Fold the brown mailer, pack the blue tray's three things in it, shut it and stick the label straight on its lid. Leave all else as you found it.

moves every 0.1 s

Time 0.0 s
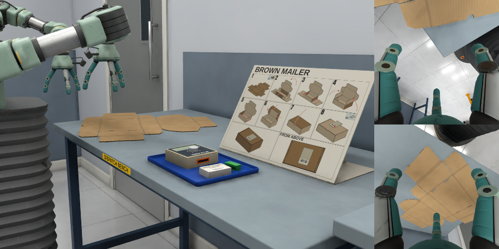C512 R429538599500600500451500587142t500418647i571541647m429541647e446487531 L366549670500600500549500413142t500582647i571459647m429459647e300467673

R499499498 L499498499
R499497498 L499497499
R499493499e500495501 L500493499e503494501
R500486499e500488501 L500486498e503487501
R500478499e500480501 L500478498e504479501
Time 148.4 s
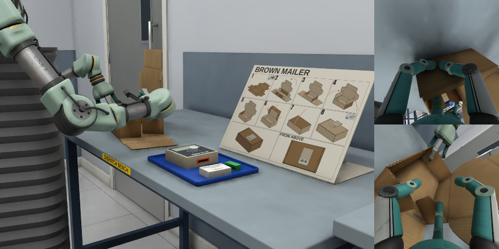C512 R458560597462523590580460544070t500457646i543525647m472524645e427548499 L424574648542591494559478577018t500515643i511496642m479488645e335545663

L500499500t500495499i493501498m512506496
Li493502497m512507495
Lt500495498i492502497m513507495
Lt500495498i493501497m512507495
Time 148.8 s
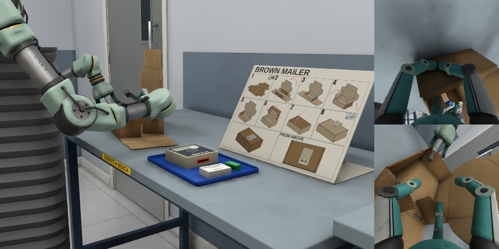C512 R458560598462524590580460544070t500457646i543525647m472524645e427548499 L424574649542591495559477577015t500513644i510497642m480488645e335545663

hold
hold
Lt500492496i488504494m518510491
Lt500490495i487505493m520512490
Lt500489495i486505492m520512489
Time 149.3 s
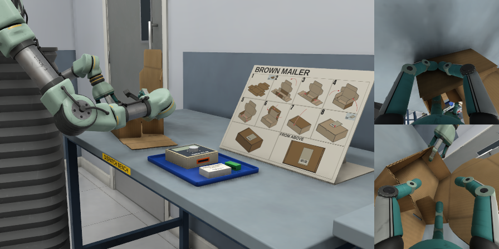C512 R458560598462524590580460544070t500457646i543525647m472524645e427548499 L424574649542591495559477577012t500512643i508500641m481488645e335545663

Lm520512489
Lt500488494i485504491m523514487
Lt500486492i483506489m525515485
Lt500484490i481507486m528517482
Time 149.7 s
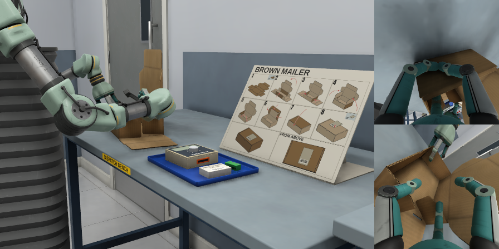C512 R458560598462524590580460544070t500457646i543525647m472524645e427548499 L425574649542591495559477577010t500510643i507501641m482488645e335545663

hold
Lt500483490i480507486
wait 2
L500501499
L500502499
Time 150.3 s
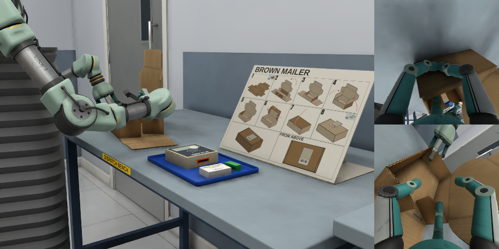C512 R458560598462524590580460544070t500457646i543525647m472524645e427548499 L424575649542591495559477577008t500510643i506501641m482489645e335545663

L500503499
L500504499
L500506499
L500507499i481506487
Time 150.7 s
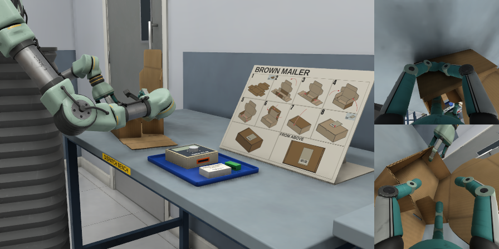C512 R458560597462524590580460544070t500457646i543525647m472524645e427548499 L424575649543590495559476577008t500510643i506501640m482489645e335545663

L500508499
hold
L500508499
Le500505494
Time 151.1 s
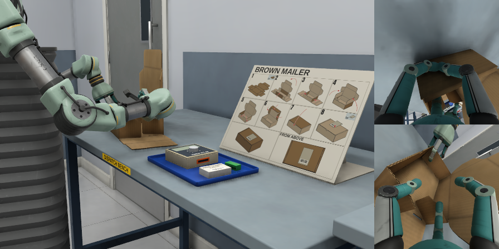C512 R458560597462524590580460544070t500457646i543525647m472524645e427547499 L424575649543590495559476577008t500510643i506502640m482490645e334546663

hold
hold
hold
hold
R499508498
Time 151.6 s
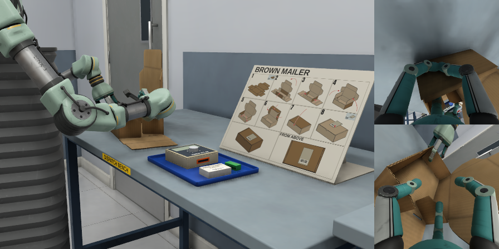C512 R458560597462524590580460544070t500457646i543525647m472524645e427548499 L424575649543590495559476577007t500510643i506502640m483490645e334546662

R498503497
R498499498
R498494497
R498490491e497500493
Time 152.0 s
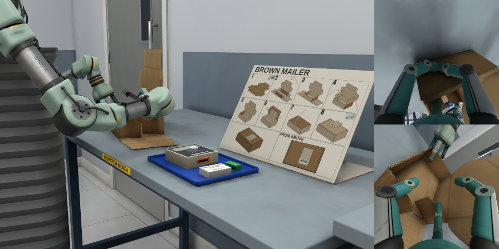C512 R457559597462524589579459545076t500451646i543525647m468524646e427548498 L424576649543590495559476577006t500509643i506501640m484491644e334546662

R497486482
R496486469m489502500 L500505499
R494487460500499499500i501500500 L500503498
R495491467500498498500m497501500
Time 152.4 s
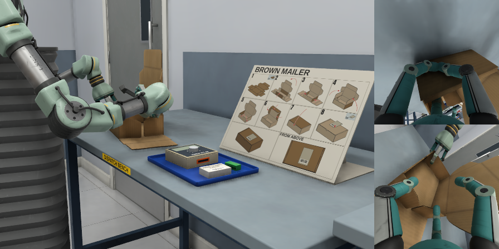C512 R456556588463525589579458545084t500450646i543525647m456525647e425547491 L424575649543590495559476577006t500509643i506501640m484491644e334546662

R497494480m500501500
R498497492m501500500
hold
hold
L499499500500500500500
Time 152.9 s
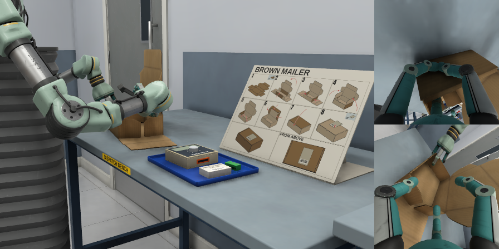C512 R456555584462525589578457546084t500450646i543525647m456526647e425547486 L425575649543590495559477577006t500509643i506501640m484491644e334546662

hold
hold
hold
hold
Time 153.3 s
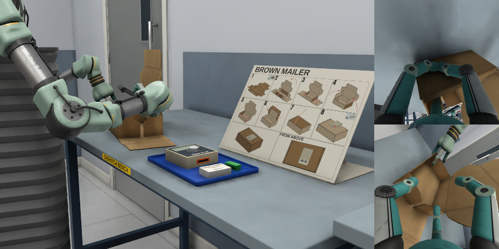C512 R456555584461525589578457546084t500450646i543525647m456526647e425547486 L425575649543590495559477577006t500509643i506501640m484490644e334546662

R496495492499495490500 L498500499
R493491486498490480500 L498501498500501501500
R492487486497485470500
R491486491497481464500
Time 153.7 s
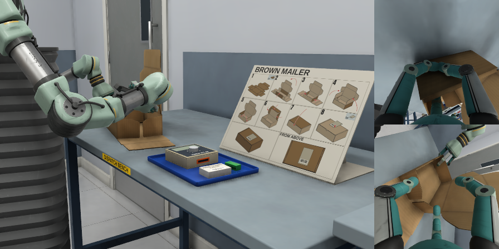C512 R454553581459535584562443554084t500450646i543525647m456525647e427544484 L424575649542591495559477577006t500509643i506501640m484490644e334546662

R492486497496479461500
R492486501496479459500e521485508
R492487503496479459500e520486511
R491487504496478459500e518487512 L498501499
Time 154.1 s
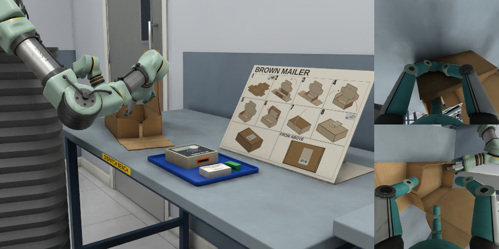C512 R452549581461557572518428567084t500450646i543525647m456525647e434540485 L424575649542591495559477577006t500509643i506501640m484490644e334546662

R491487504495478458500e518487512
R492487503495479460500e516488512
R494490502497485471500
hold
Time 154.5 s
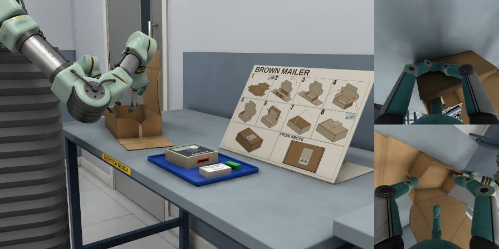C512 R450547582473573563475432569084t500450646i543525647m456525647e438536488 L424575649542591495559477577006t500509643i506501640m484490644e334546662

hold
R499498499
hold
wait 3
R499499498
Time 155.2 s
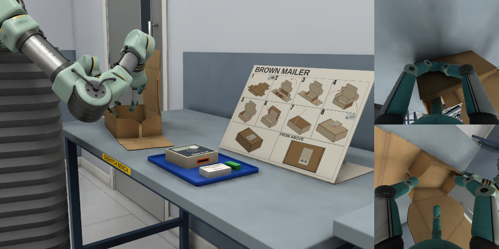C512 R450546582474574562472433569084t500450646i543525647m456525647e439536489 L424575649542591495559477577006t500509643i506501640m485490644e334546662

R499499497
hold
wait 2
R499499499
Rt500505502i498500501m502498501
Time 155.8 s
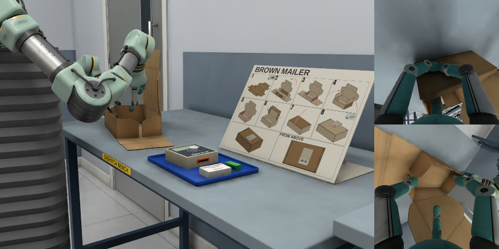C512 R450546581474574562472433569084t500450646i543525647m456525647e439535488 L424575649542591495559477577006t500509643i506501640m485490644e334546662

Rt500525505i490496505m509494506
Rt500548502i479492508m519488509
Rt500565490i473489507m525485507
Rt500558481m520488504
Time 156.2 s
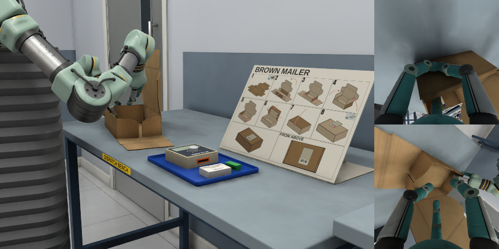C512 R450546581474574562472433569048t500483652i533521654m465519654e439536488 L424575649542591495559477577006t500509643i506501640m485490644e334546662

Rt500539480
Rt500517489i495497500 Lt500485490i482505487
Ri495497499m506496498 Lt500486490
Rt500495503i489492489m511494489 Li483504487
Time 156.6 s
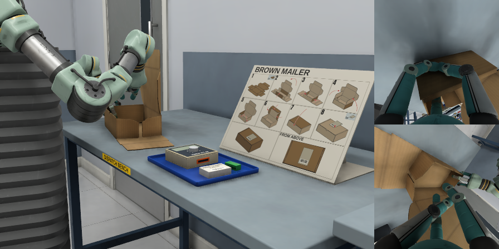C512 R450546581474574562472433569032t500531632i516514656m482510656e439535488 L424575649542591495559477577006t500509643i506501640m485490644e334546662

Rt500482511i495494474m506497473 Lt500487490
Rt500475512i501496459m500501459 Lt500487491i483503488
Rt500479510i510503463m492505466 Li484503488
Ri507505475 Lt500488491i484502488
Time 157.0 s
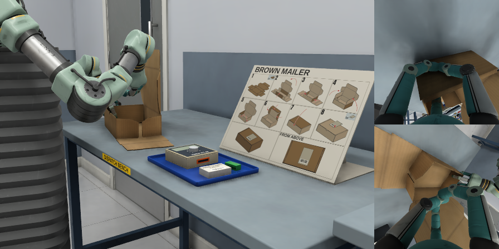C512 R450546581474574562472433569017t500518638i515505623m485505622e439535488 L424576649542591495559477577006t500510642i506502640m485491644e334546662

Rt500489506i499502486m499504487
Rt500492503i502502497m498502494 Lt500489492i484501489
Ri501501499 Li485501489m523514484
Ri502501499 Lt500488492i484502489
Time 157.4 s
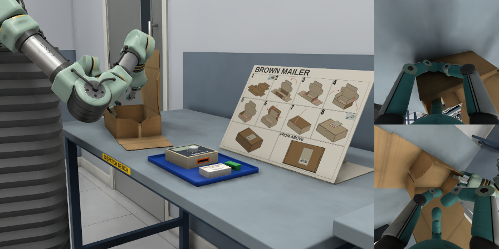C512 R450546581474574562472433569010t500502646i515509609m484509609e439535488 L424576649542591495559477577006t500510641i506501639m486491643e334546662

R497501513500499499500
R494505535501499498500 Lt500487493i483503490
R491508555502498497500e496512553 Li483504490
R489509566503498497500e492513563 Lt500486493m523514485
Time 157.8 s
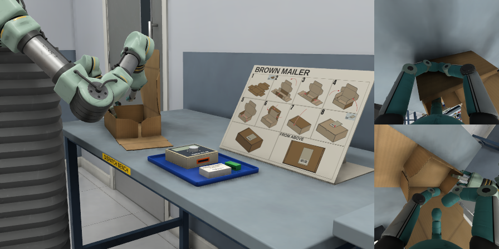C512 R449548589475574562471433568010t500500647i517509608m484509608e439537496 L424576648542591495559477577006t500510641i506501639m486491643e334546662

R488510570503498496500e489512567 Li482505489
R488510571503498496500e486508567 Lt500485492
R488510571503498496500e484505566
R488510571503498497500e482501565
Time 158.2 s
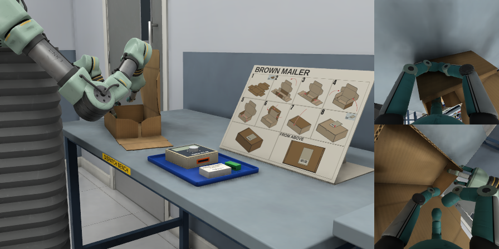C512 R445551612475573564466432565010t500500647i517509608m484509608e435540516 L424575649542591495559477577005t500509642i506501640m485491644e334546662

R489510570504497497500e481498562 Li482506488m524515484
R490509567505497497500e481496559 Lt500485491i481506488
R492508563507497498500e481494553
R494507558509497500500
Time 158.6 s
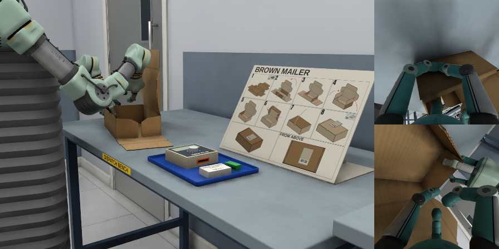C512 R442555634475570566462430560010t500500647i517509608m484509608e429539536 L424575649542591495559477577005t500509642i506501640m485491644e334546662

R496508552509497501500
R497510545509497501500
R498514532507498500500
R499517518505499500500
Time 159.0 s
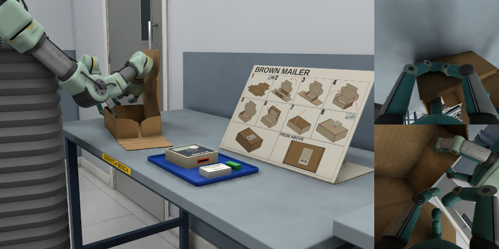C512 R441558650471564571461424552010t500500647i517509608m484509608e425536547 L424575649542591495559477577005t500509642i506501640m485491644e334546662

R500518506
R500518499
R501517496
R501518495t500496502
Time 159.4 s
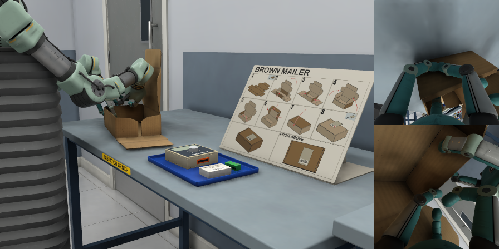C512 R441563651471562573461423550014t500507643i517509608m484510608e423537548 L424575649542591495559477577005t500509643i506501640m486491644e334546662

R500519494t500494504
R500520494t500489506 Lm523514484
R500521494t500486508
R500522494t500482510 Lt500484491i481506488
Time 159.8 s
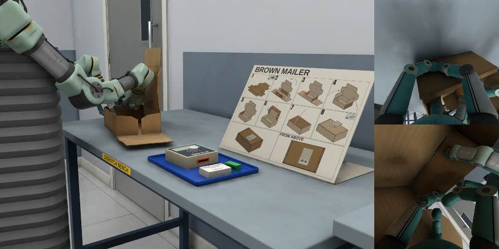C512 R441566651471561574461422549019t500514637i517509608m484510608e422538547 L424575649542591495559477577004t500509643i506501640m487492644e334546662

R500517496t500481511
Rt500491505
hold
Rt500503499
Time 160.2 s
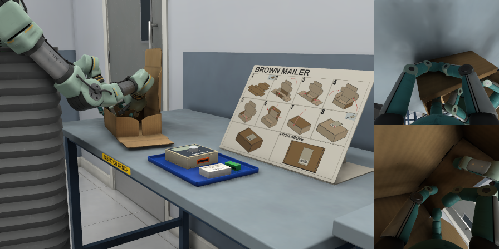C512 R441572649471562573461423550014t500494650i517509608m484510608e421539546 L424575649542591495559477577004t500509643i506501640m487492644e334546662

Rt500506497
Rt500506497m499500500
Rt500504498
R499492496501499500500t500504498
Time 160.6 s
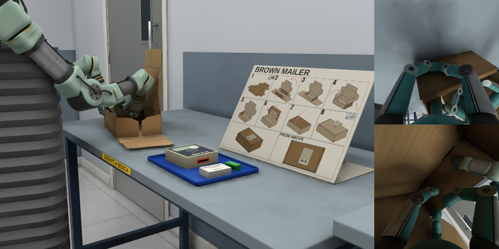C512 R441572649472562573461423550011t500498648i517509608m484510608e421540546 L424575649542591495559477577004t500509643i506501640m487492644e334546662

R499481491504498499500
R498470490507497499500t500503499
R498461492508497499500t500500501
R495463502507498499500t500499501
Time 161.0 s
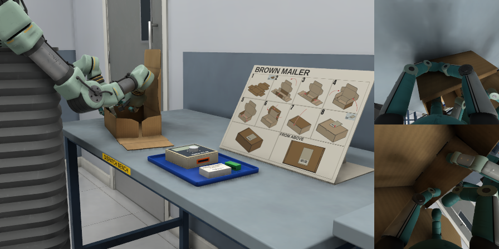C512 R441565647470559575459421545011t500501646i517509608m483510608e422541543 L424575649542591495559477577004t500509643i506501640m487492644e334546662

R492469514506499499500m501500500e498494512
R491484518
R493498515
R496507508
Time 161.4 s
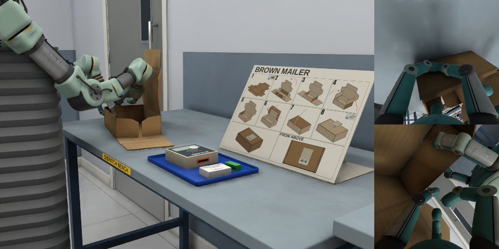C512 R439558652470555578457419541010t500500647i517509608m484510608e421539546 L424575649542591495559477577004t500509643i506501640m487492644e334546662

R498510503
R499510500
R499510499
R499511498
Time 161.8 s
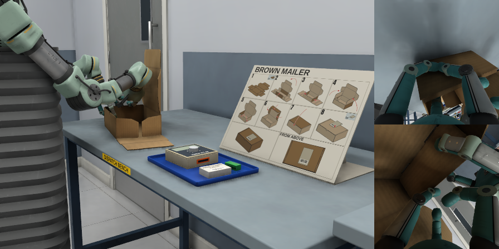C512 R439561653470555578458419540011t500502646i517509608m484510608e420540547 L424575649542591495559477577004t500509643i506501640m487492644e334546662

R499512498
R499513498
R499515497t500494503
R498514497t500489506
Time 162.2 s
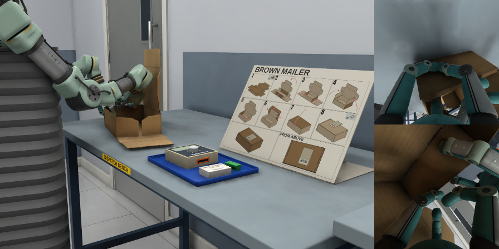C512 R439563653471554579457419540017t500511641i517509608m484510608e420540547 L424575649542591495559477577004t500509643i506501640m487492644e334546662

Rt500486507
Rt500484509
Rt500482510
Rt500480511
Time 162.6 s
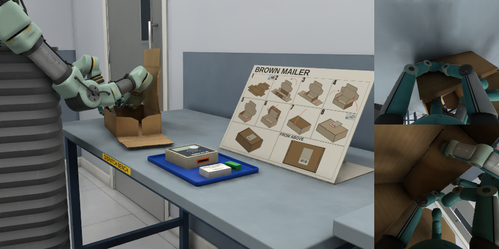C512 R439564653470554579458418540018t500513638i517509608m484510608e420540547 L424575649542591495559477577004t500509643i506501640m487492644e334546662

Rt500478512
Rt500476513
R498511498t500479512
R498514498t500477513
R498517498t500475513
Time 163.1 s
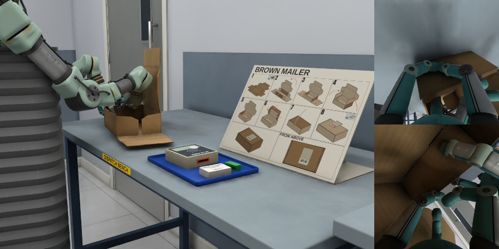C512 R439564653470553579458418539018t500512638i517509608m484510608e420540547 L424575649542591495559477577004t500509643i506501640m487492644e334546662

R498520497t500473514 Lt500483490i480507487m523514483
R498522497t500471515e502500498
R498524497t500468517e503500497
R498522497t500466518e504499497
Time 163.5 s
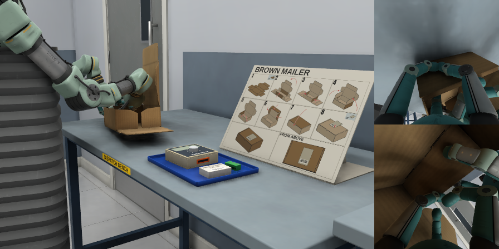C512 R439566653470553580458418539020t500515636i517509608m484510608e420540547 L424575649542591496559477577004t500509643i505501641m487492644e334545662

R498520496497499500500t500463519e501501499 Li480507486
R498519495t500460520e499501500
Rt500457521
Rt500456521
